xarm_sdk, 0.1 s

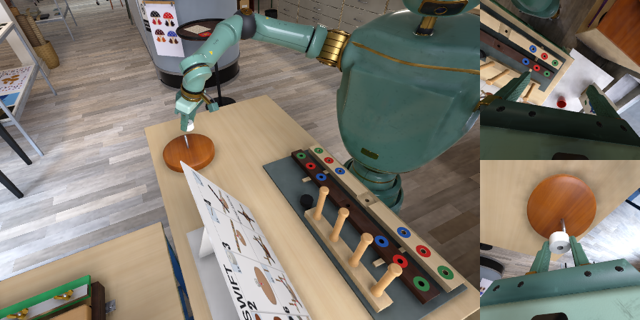R 579 -468 137, 14 -31 -94, 90 43 -1, 37. L 421 326 278, 0 0 -100, 0 100 0, 110. Base. Camera 918 186 625, -48 -55 -69, -72 69 -5
right.set_servo_cartesian([578.6, -468.5, 136.9, -179.3, 19.9, 115.5])
right.set_gripper_position(283)
left.set_servo_cartesian([420.6, 325.7, 277.8, -180.0, 0.0, -179.9])
left.set_gripper_position(850)
base.move(0.0, 0.0, 0.0)

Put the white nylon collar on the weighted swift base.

right.set_servo_cartesian([597.4, -480.9, 123.9, -179.3, 20.4, 114.2])
right.set_gripper_position(0)
left.set_servo_cartesian([420.5, 326.0, 277.7, -180.0, 0.0, -179.9])
base.move(0.0, -0.2, 0.0)
